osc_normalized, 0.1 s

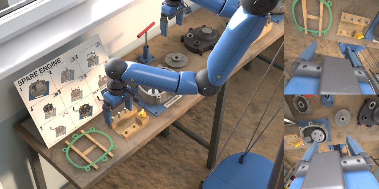R 531 -1 258, 0 0 -100, -2 -100 0, 94. L 424 469 175, 0 0 -100, -9 -100 0, 94. Base. Camera -381 1313 1402, 46 -56 -70, -78 -63 0

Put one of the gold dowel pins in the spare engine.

[-0.004, -0.149, -0.028, -0.001, -0.001, -0.081, -1.00, 0.008, -0.036, -0.086, -0.001, 0.001, -0.293, -0.15, 0.000, 0.000, 0.000]
